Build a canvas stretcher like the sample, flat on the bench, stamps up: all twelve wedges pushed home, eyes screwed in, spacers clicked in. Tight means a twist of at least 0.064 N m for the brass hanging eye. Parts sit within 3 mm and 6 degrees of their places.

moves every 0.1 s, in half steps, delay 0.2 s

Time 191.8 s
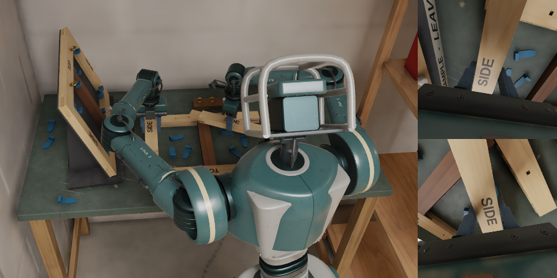C543 R532775565501600500532500595042e602708544 L462774555499600499599501510042e448710479

B500499512
hold
hold
hold
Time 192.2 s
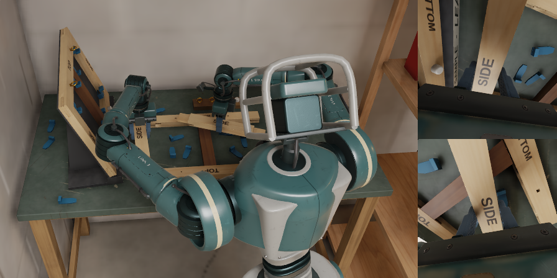C543 R522775563501600500524500597042e595708547 L454774547499600499598501518042e446710472

hold
R523500498500516500500 L487520502500506500500
R547500497500534500500 L477540504500512500500
R568500497500548500500 L481546502500510500500
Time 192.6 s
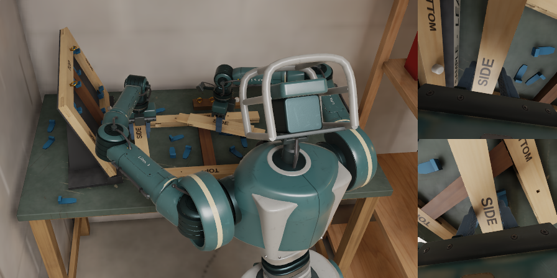C543 R522775563501600500524500597042e595708547 L454774546499600499598501518042e446710472

R579500493498554500500 L492538500500506500500
R587502493498560500500 L496536499
R587502495500560500500 L498532500
R585502494500560500500 L500528500
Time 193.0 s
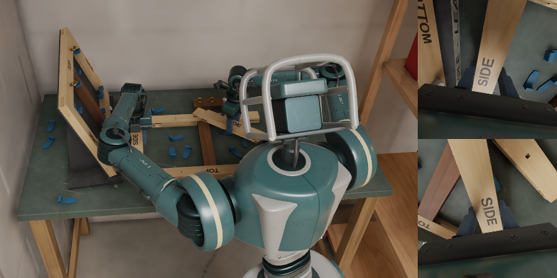C543 R533775562500600500550499587042e609707547 L450782547500600499599501512042e447715473

R587502493498560498500 L500524500
R587502495498560498500 L500514500
R582504496500558500500e571500471
R564518496500546500500e556502474
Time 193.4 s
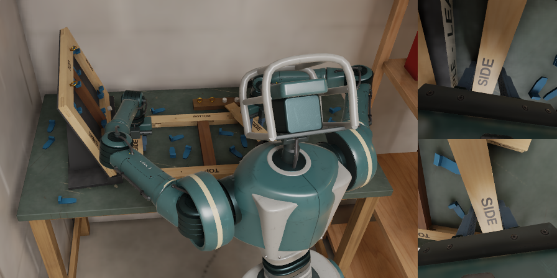C543 R555776561500600500586500550042e628707544 L450789547500600499599501511042e447719473

R547532497498534500500
R525534499498518498500
R508530500500506498500
R500530500
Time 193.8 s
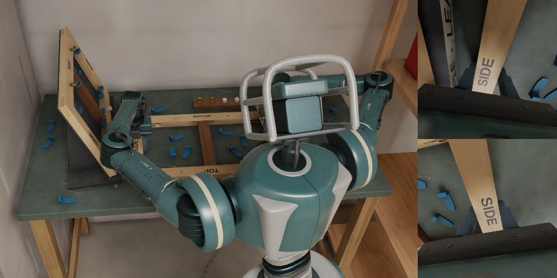C543 R570779560500600500599500516042e641708538 L450789547500600499599500511042e448719474

R498528502
R498526500
R498524500
R500514500
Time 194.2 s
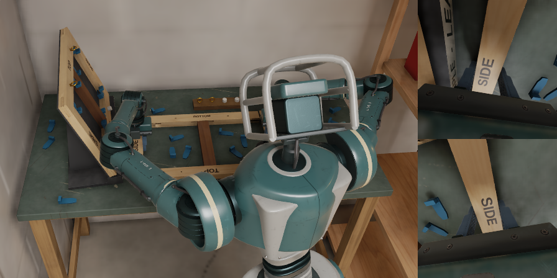C543 R571786560501600500599499513042e640711538 L450789547500600499599500511042e447719474

hold
hold
R500504500500496500500 L504504501
R498502500500494500500 L510502500
R494502499 L512502500
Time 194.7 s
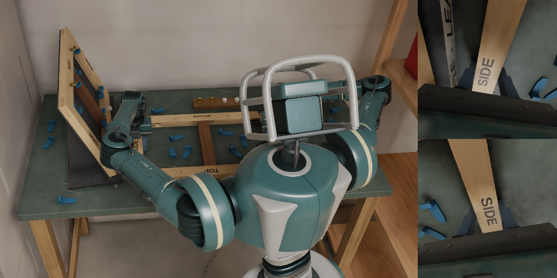C543 R571789560501600500599499514042e640712539 L450789547500600499599500511042e448719474

R492502498 L510502502
R492502500500500500500 L512502502
R494502501500504500500 L514502503
R490502500
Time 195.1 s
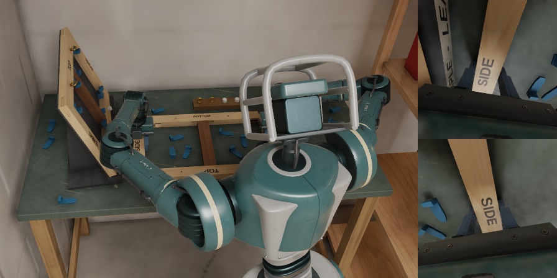C543 R569789559501600500599499516042e639712539 L452789547499600499599501511042e448719474

R488502500500504500500 L504502501
hold
hold
hold
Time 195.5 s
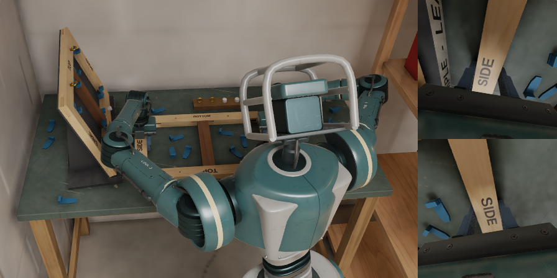C543 R568789559501600500599499514042e637712540 L453789547499600499599501511042e448719474

R494502499500504500500
R488502498500506500500
R490502498500504500500
hold
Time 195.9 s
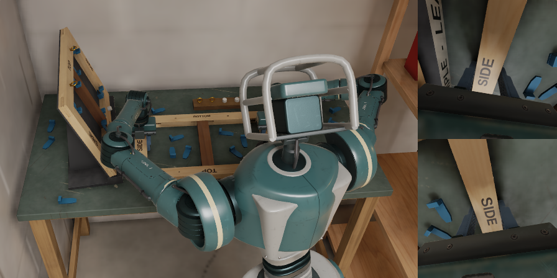C543 R567789559501600500599499512042e637712540 L454789547500600499599501511042e448719474

hold
R488502498 L510502500500502500500
R476502497 L522502502
R472502499 L527502505500504500500
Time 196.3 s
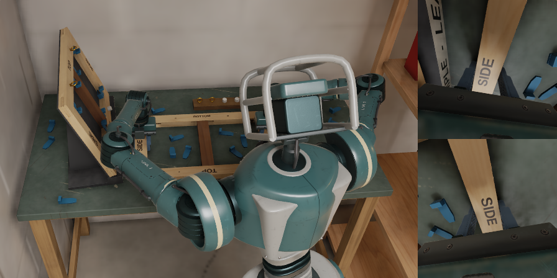C543 R566789559501600500599499510042e636712541 L454789547500600499599500511042e448719474

R472502499 L529502506
R478502498 L524502503500502500500
R484504499 L516502501500502500500
R492504500
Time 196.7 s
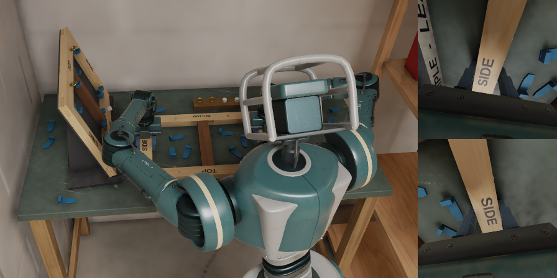C543 R561789558501600500599499510042e631712543 L458789548500600499600500509042e449719475

R496504499500500500512 L504504501500500500512
hold
L500502502
hold
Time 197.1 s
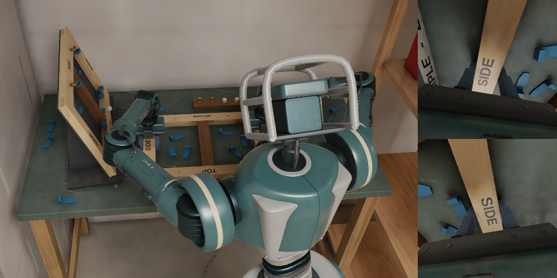C543 R558789558501600500599499511048e629712544 L461790548500600499600500508044e449719475

R502496500 L500494500
R502478500 L500474500
R498458502500502500500e500474498 L500450498
R478446508500504500500e485470503 L499440484510490500500
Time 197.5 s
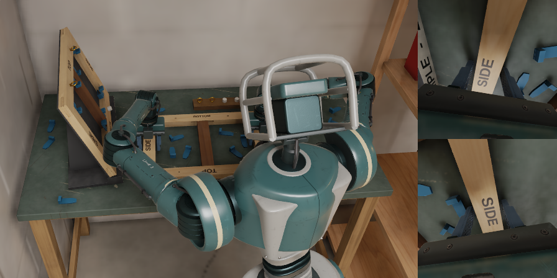C543 R558789558501600500599499510054e629712544 L461790548500600499600500508054e449718475

R458448514500508500472 L498444467522480502472
R441468521500512500500 L490464445527466507500
R430490525500512500500 L488486426527454509500
R421500527500514500500 L483496411526446511500
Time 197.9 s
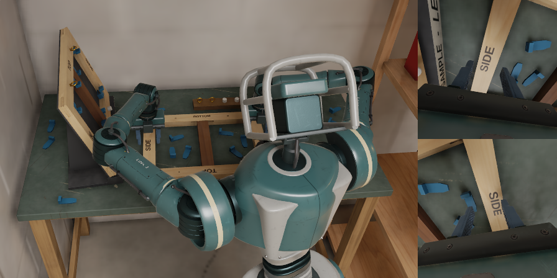C543 R554779560501600500600499507054e626707544 L461778545498600507599500516051e442711468

R413500530500516500500 L477498400522440514500
R410504533500516500500 L470496394515438515500e471484427
R417514531500516500500 L463496397509440514500
R439526523502512502500 L456498402504446513500
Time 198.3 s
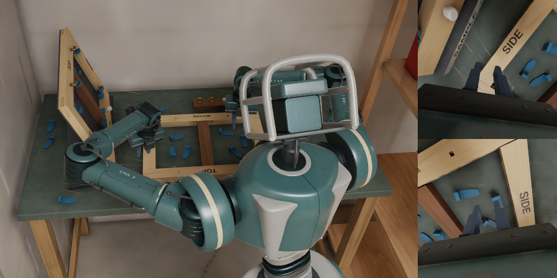C543 R539777565501600500600499497026e608707548 L457776529485596522588503548026e430707448

R469536512502506502500 L447500404500454508500
R491532504 L438500410497466504500
L428500421494482497500
L419502435492500490500
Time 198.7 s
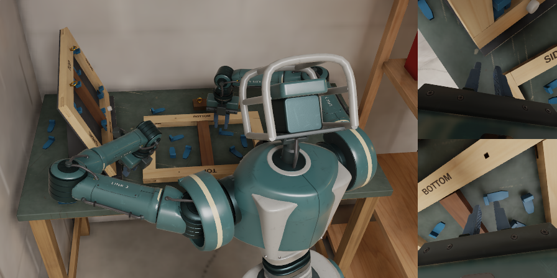C543 R523782571501600499599499487026e593712547 L446775504465592518556506583026e425707432

L412502450491520486500
L407502464489538484500
L409504476485552481500e507502454
L411504487483562480500e502496488
